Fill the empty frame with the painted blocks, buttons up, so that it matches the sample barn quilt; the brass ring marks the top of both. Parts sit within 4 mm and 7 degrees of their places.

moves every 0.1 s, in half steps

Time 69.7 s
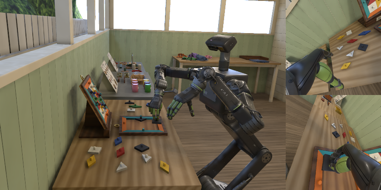C516 R528644636501600497464498407006t515537624i524557626m506557625r490543556l478542551e539587733 L548601530500600500597500525096t515512623i521394624m504394625r487393622l472396602e625603518

R473498621502488499500e556492604
R476498608500490500500e555494586
R480498594500490500500e552500569
R485500575500492500500e541504552
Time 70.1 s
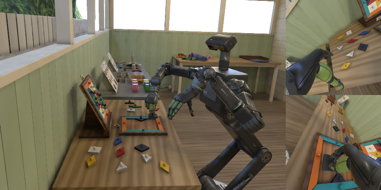C516 R523644658501600497471497404006t515537624i524557626m506557625r490543556l478542551e552586753 L548601530500600500597500525096t515512623i521394624m504394625r487393622l472396602e625602518

R488502553500494500500e529502533
R493514536
R496524521
R499528511
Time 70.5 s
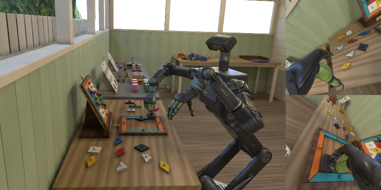C516 R522647665502600497473497404006t515537624i524557626m506557625r490543556l478542551e556587758 L548601530500600500597500525096t515512623i521394624m504394625r487393622l472396602e625602518

R501524504
R501516502
R502510499
hold
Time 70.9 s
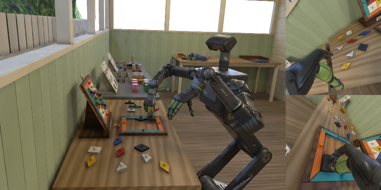C516 R521651665502600497473497404006t515537624i524557626m506557625r490543556l478542551e556589758 L548601530500600500597500525096t515512623i521394624m504394625r487393622l472396602e625602518

R501500502
hold
hold
Rt500510497m500496499
hold
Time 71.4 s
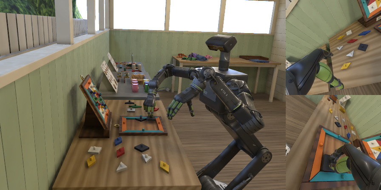C516 R521651665502600497473497404006t515537624i523557626m506557626r490543556l478542551e556589758 L548601530501600500597500525096t515512623i521394624m504394625r487393622l472396602e625602518

hold
R505498496504498502500
R505500493507498505500
R505498493507498505500
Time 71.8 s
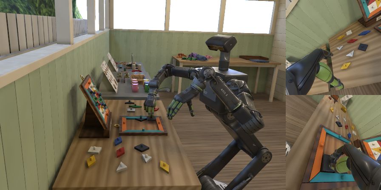C516 R522652664500600500474500404006t514537624i523557626m506557626r490543556l478542551e555589757 L548601530501600500597500525096t515512623i521394624m504394625r487393622l472396602e625602518

R503498498
R502504499501500502500
R503510500
R502510503
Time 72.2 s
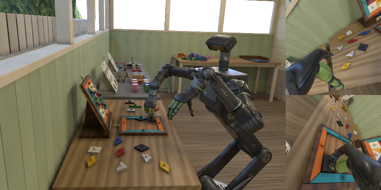C516 R522653664499600501474501403006t514537624i523557626m506557626r490543556l478542551e554589756 L548601530500600500597500525096t515512623i521394624m504394625r487393622l472396602e625602518

R502508503
R505508506
R507506509
R506506508
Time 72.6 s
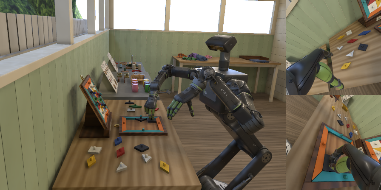C516 R523655665498600501474501403006t514537624i523557626m506557626r490543556l478542551e555590757 L548601530500600500597500525096t515512623i521394624m504394625r487393622l472396602e625602518

R502508503
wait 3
Rt501505499i500497499m500498499
Rt500501500i500499500m500499500
Rt500498500i500502500m500502500
Rt500496500i500505500m500505500
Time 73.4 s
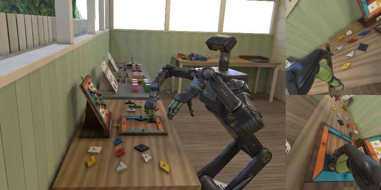C516 R523656665498600501474501403009t514534625i524557626m506558626r490543556l478542551e555590757 L548601530501600500597500525096t515512623i521394624m504394625r487393622l472396602e625602518

Rt500493499i500509499m500508499r500499502l500499501
Rt501492499i500510499m500508499r500497503l501497503
Ri500508500m501504500r500498506l501498505
Rt501499500m501500500r500499504
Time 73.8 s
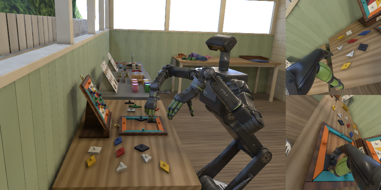C516 R523656665499600501474501403024t515527624i523566625m506566625r490540559l479539554e555590757 L548601530500600500597500525096t515512623i521394624m504394625r487393622l472396602e625602518

Rl500500502
Rm500499500r500500502l500500502
Rt500501500
Ri500501501r500500502l500500502
Ri500500501r500500502l500500502
R500488500t500495500i500506500m500505500r500500502
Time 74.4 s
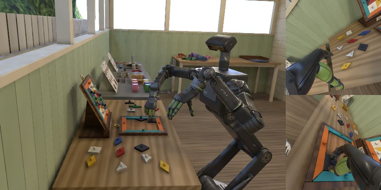C516 R523656665499600501474501403023t515528624i523567626m506565625r490540564l478539558e555590757 L548601530500600500597500525096t515512623i521394624m504394625r487393622l472396602e625602518

R501466502r500500502l501500502
R497452510500504500500i500503500
R493452526500514500500i500499500
R483460549500526500500
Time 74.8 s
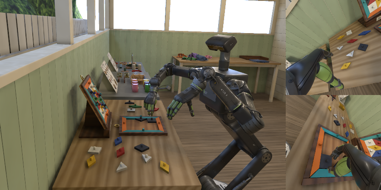C516 R522648668499600501469501405032t515524624i523571625m506570625r490540566l479539560e558587759 L548601530500600500597500525096t515512623i521394624m504394625r487393622l472396602e625602518

R473470575500540500500e546486543
R463482595500552500500e560492544
R459492609499558498500e562500543
R457498613499562498500e561502539
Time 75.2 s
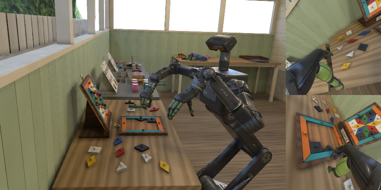C516 R514644687500600501437501422032t515524624i523570625m506570625r490540566l479539560e570586769 L548601530500600500597500525096t515512623i521394624m504394625r487393622l472396602e625602518

R455498614500564500500
R456498616501562502500
R456498616501562502500
R458498612500562500500
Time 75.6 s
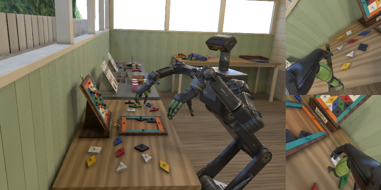C516 R503644715501600500406501465032t515524624i523570625m506570625r490540566l479539560e581586774 L548601530500600500597500525096t515512623i521394624m504394625r487393622l472396602e625602518

R459498613500564500500
R460498608501560502500
R465498594501552502500
R471508576501542502500
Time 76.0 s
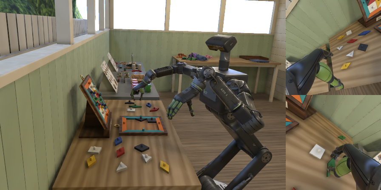C516 R494644737501600499400501508032t515524624i523570625m506570625r490540566l479539560e584587775 L548601530500600500597500525096t515512623i521394624m504394625r487393622l472396602e625602518

R477524559501532502500
R485532540501522502500
R493530523501514502500
R497522512
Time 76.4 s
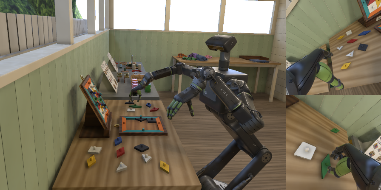C516 R491651745500600499403500523032t515524624i523570625m506570625r490540566l479539560e582587775 L548601530501600500597500525096t515512623i521394624m504394625r487393622l472396602e625602518

R500514503500502500500
hold
R503500500
R503500500
